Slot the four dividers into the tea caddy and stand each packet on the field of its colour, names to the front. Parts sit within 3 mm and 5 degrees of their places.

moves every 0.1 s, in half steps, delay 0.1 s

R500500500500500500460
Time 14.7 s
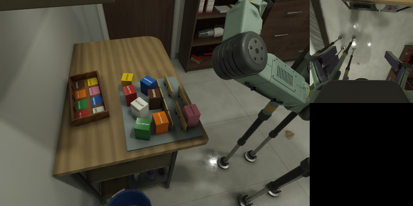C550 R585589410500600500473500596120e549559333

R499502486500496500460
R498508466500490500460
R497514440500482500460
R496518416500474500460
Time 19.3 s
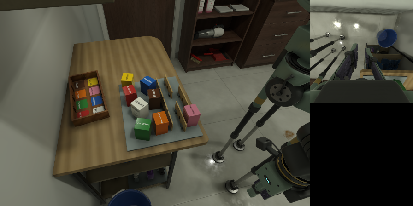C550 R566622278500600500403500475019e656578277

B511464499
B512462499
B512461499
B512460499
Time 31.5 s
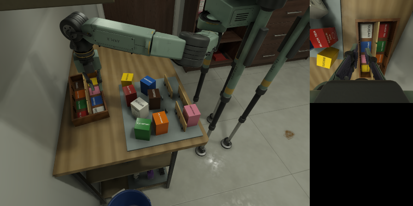C550 R441622375499600500405499467019e531573364

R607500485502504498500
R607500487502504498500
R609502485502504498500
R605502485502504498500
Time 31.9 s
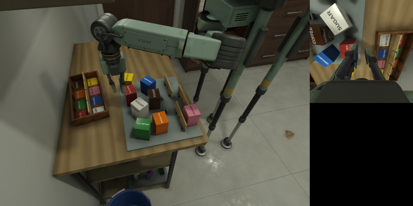C550 R465622372499600499405499470019e554570358

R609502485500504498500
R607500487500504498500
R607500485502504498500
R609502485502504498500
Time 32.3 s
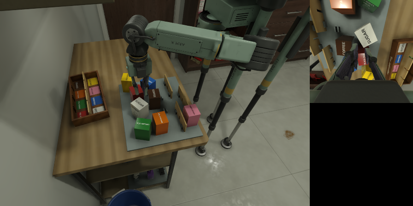C550 R488622369499600499404499473019e577571358

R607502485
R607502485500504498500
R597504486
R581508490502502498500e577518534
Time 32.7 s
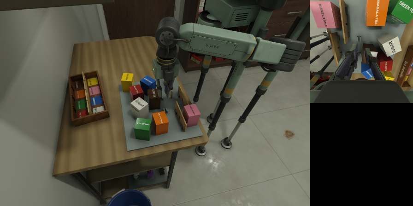C550 R511622366500600499403499476019e601576363

R556514493502502500500
R528516495
R508516498
R500510500500500498500
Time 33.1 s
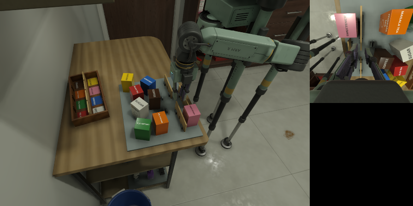C550 R524625364499600500403499477019e614581368

hold
hold
R500514500
R500528500
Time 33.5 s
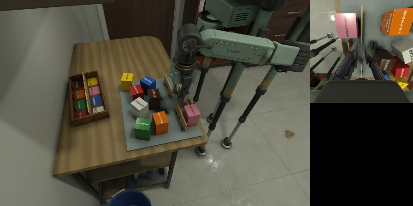C550 R524626364500600500403500477019e613581368

R500538500
R500542500
R500538500
R500530500
